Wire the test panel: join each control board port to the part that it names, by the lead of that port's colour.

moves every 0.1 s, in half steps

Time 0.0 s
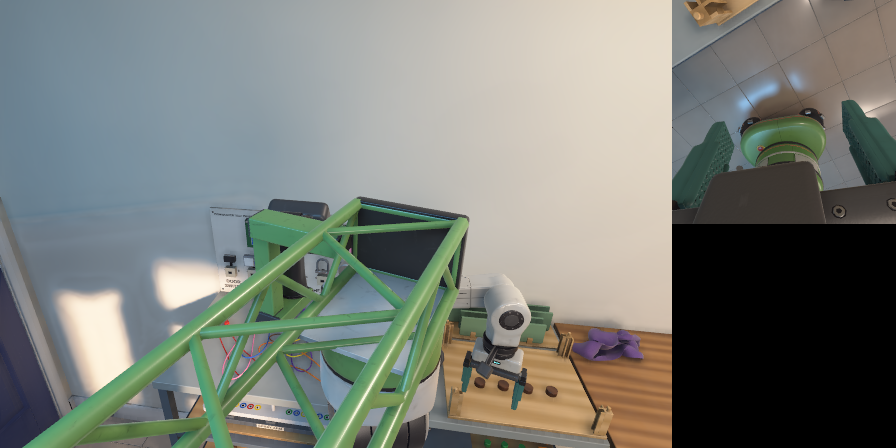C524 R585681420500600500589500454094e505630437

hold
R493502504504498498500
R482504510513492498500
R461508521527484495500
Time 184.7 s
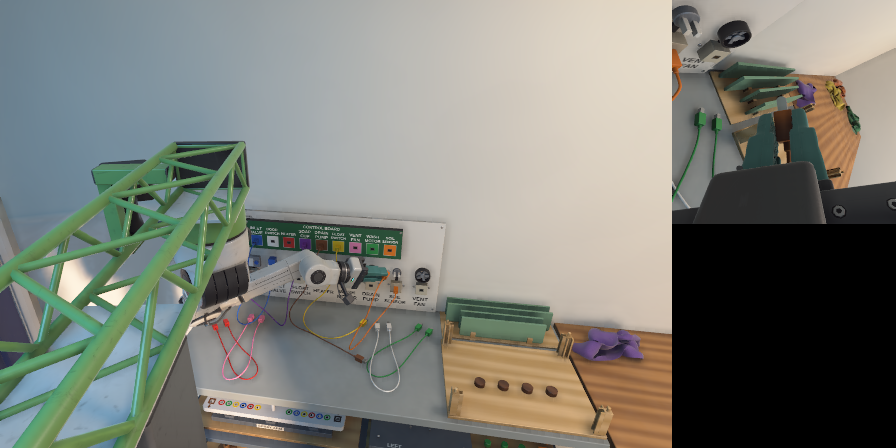C524 R539668530591521535531408475015e406670488

R519496576469460449500
R516496576472462451500
R515498577478468462500e578550453
R515500577485478475500e558516494
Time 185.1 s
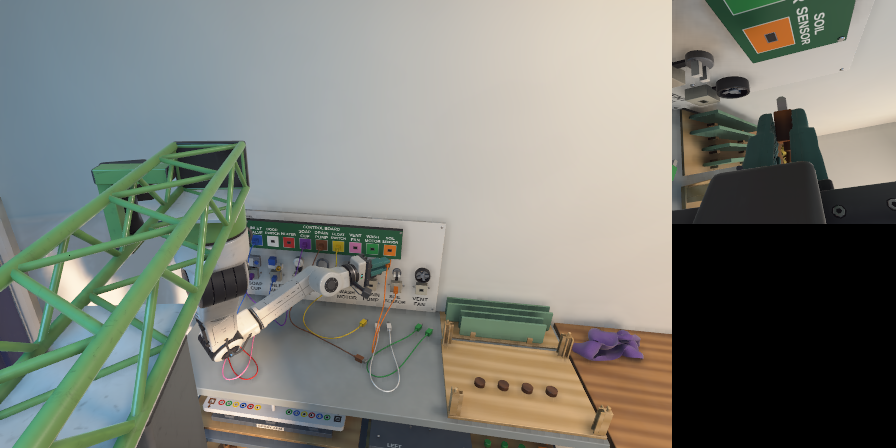C524 R542668546583502555504400498015e422686473

R515500569493490487500e531490529
R511498555498496496500e513476545
R507494539e502474538
R503496523
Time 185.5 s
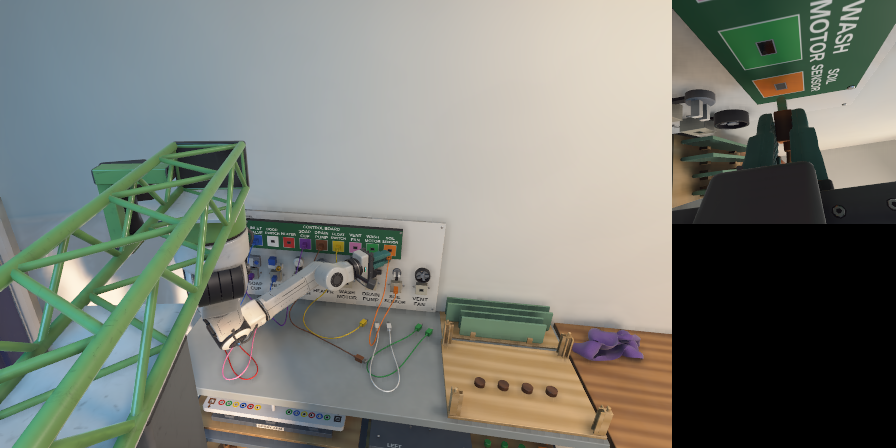C524 R544668557582501558501400500015e426682481

R503498508
hold
hold
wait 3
R500498503500500497500
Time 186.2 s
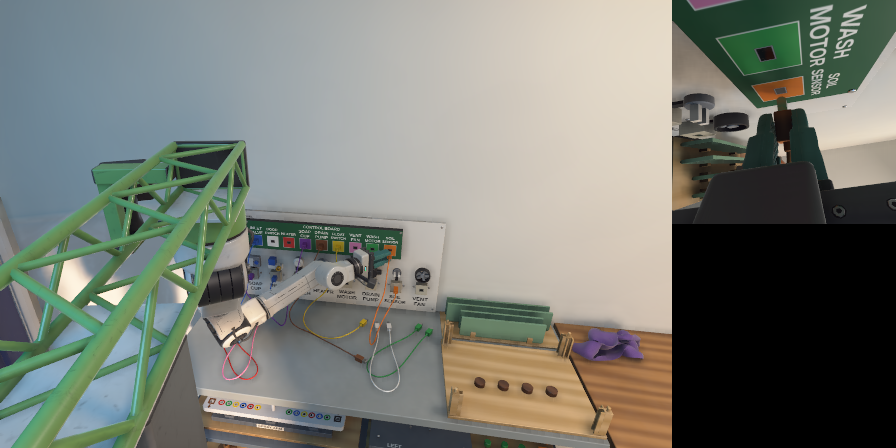C524 R544668557582500558500400500015e426681482

R499498507
R500498508
R502498510
R503500511
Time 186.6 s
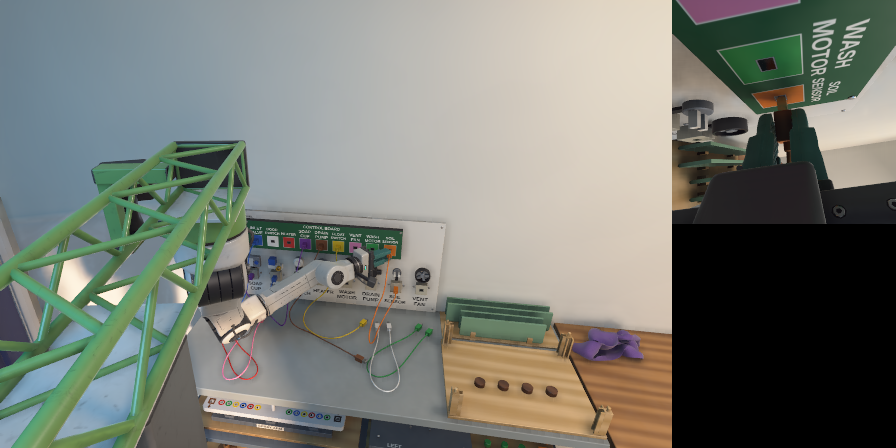C524 R544667560582500558499400500015e425680484

R502500513
R502498513
R502500516
R502500516
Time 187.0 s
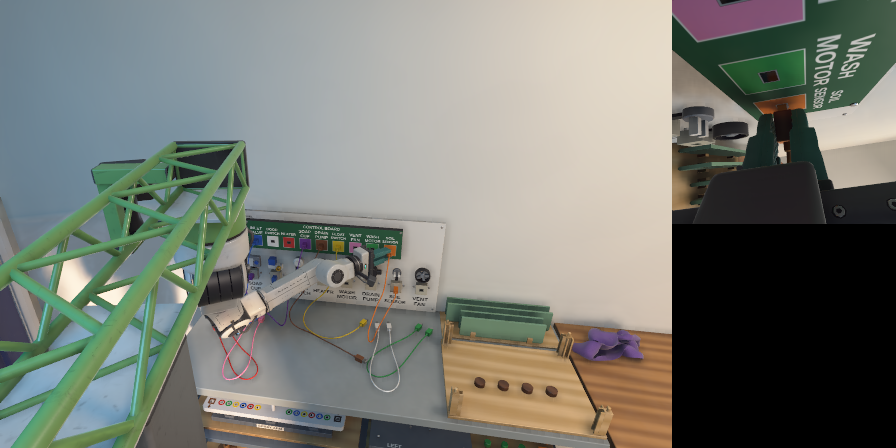C524 R545668561582500557499400500015e425678487

R503500517
R503500520
R502500524
R504500528
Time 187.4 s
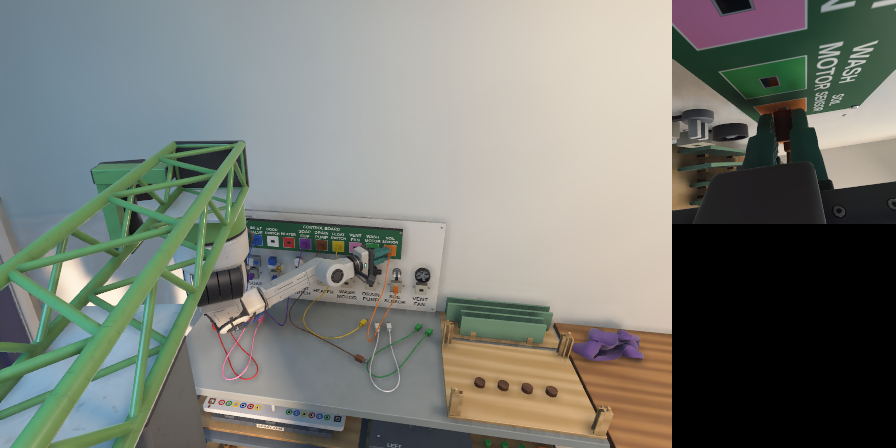C524 R545667562583499556499400500015e424676489

R505500530
R500500500500500500500
R499500501500498500500
hold
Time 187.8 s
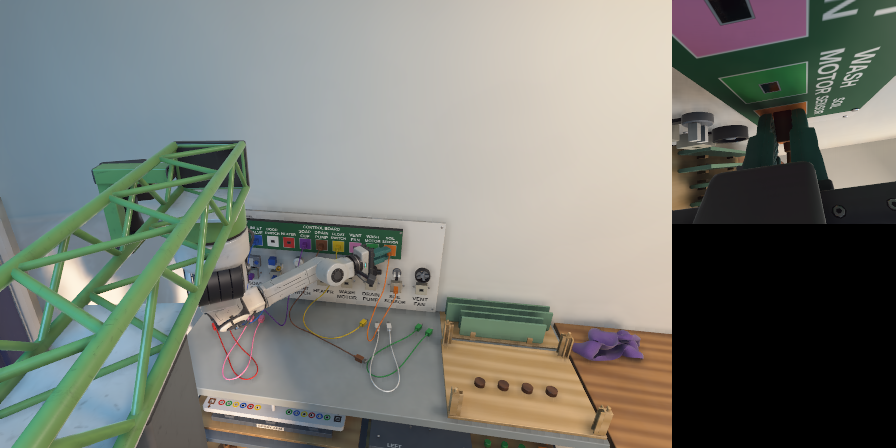C524 R545667563583499556499400500014e424675490

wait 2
R500500503
R500500503500498500500
R499500501
R499500499
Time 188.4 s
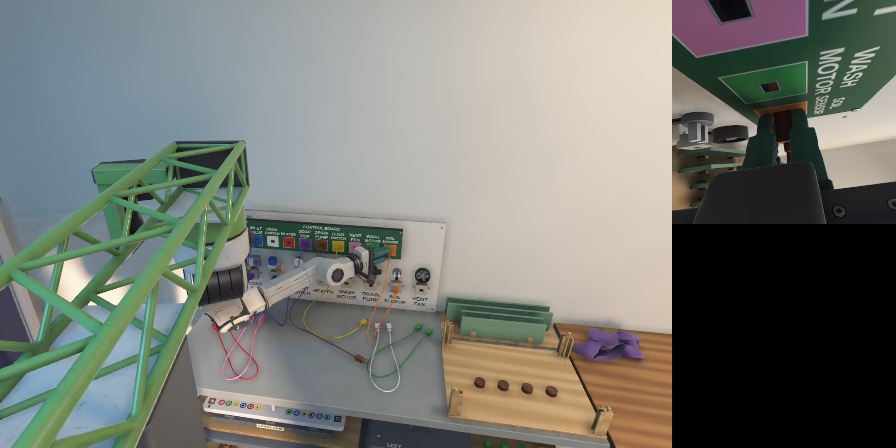C524 R545667563583500556499400500014e424675489

hold
R499500499500498500500
hold
hold
hold
